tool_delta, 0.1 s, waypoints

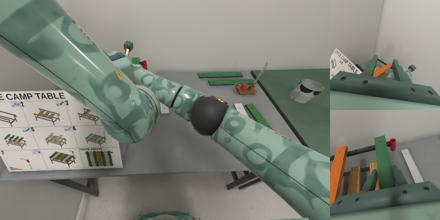R -143 367 501, -3 65 76, 100 0 4, 43. L -180 164 291, -62 -1 79, 79 -1 62, 43. Base. Camera 540, 0 78 63, 100 0 0

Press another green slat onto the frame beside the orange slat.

R511500490500500500500 L500500500500500500500 B500500500
